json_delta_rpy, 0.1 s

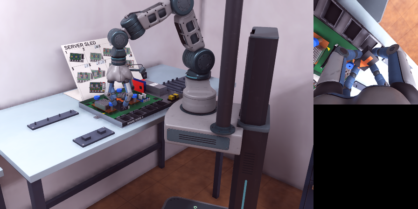R 381 78 97, 1 -1 -100, 49 87 0, 34, tips 0 -25 157, 35 0 157, 0 27 157, -37 0 157. Base. Camera -149 1161 584, 30 -87 -39, -95 -32 0

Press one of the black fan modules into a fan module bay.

{"arm": {"position": {"x": -3.7, "y": 0.7, "z": -10.3}, "rotation": {"roll": 0.0, "pitch": 0.0, "yaw": 0.7}, "grip": 0.12, "index": {"index_x": -1.0, "index_y": 0.0, "index_z": 0.0}}}
